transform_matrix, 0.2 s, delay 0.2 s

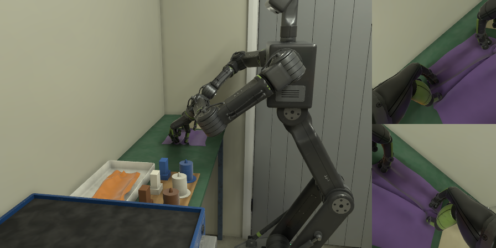R 468 -235 15, -1 6 -100, 100 3 0, 26, tips 15 23 125, 24 62 126, 7 66 125, -10 41 61, -21 40 56. L 478 -48 16, -1 -6 -100, -99 12 0, 27, tips 16 -22 125, 23 -62 126, 7 -66 125, -10 -40 62, -21 -40 56. Base. Camera 165 1433 532, 18 -94 -28, -98 -18 -2
right matrix: -0.031 1.000 -0.005 0.468 0.998 0.031 0.059 -0.235 0.059 -0.003 -0.998 0.015; gripper: 0.026; thumb: 0.015 0.023 0.125; index: 0.024 0.062 0.126; middle: 0.007 0.066 0.125; ring: -0.010 0.041 0.061; little: -0.021 0.040 0.056
left matrix: -0.116 -0.993 -0.010 0.478 -0.992 0.117 -0.056 -0.048 0.057 0.003 -0.998 0.016; gripper: 0.027; thumb: 0.016 -0.022 0.125; index: 0.023 -0.062 0.126; middle: 0.007 -0.066 0.125; ring: -0.010 -0.040 0.062; little: -0.021 -0.040 0.056
base: 0.000 0.000 0.000

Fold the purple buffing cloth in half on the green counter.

right matrix: -0.029 1.000 -0.006 0.471 0.998 0.030 0.058 -0.236 0.058 -0.005 -0.998 0.010; gripper: 0.095; thumb: 0.015 -0.002 0.124; index: 0.022 0.105 0.122; middle: 0.004 0.110 0.121; ring: -0.010 0.041 0.064; little: -0.021 0.040 0.059
left matrix: -0.113 -0.994 -0.009 0.482 -0.992 0.113 -0.053 -0.046 0.054 0.003 -0.999 0.011; gripper: 0.096; thumb: 0.015 0.012 0.122; index: 0.023 -0.101 0.124; middle: 0.003 -0.110 0.121; ring: -0.010 -0.040 0.066; little: -0.021 -0.039 0.059
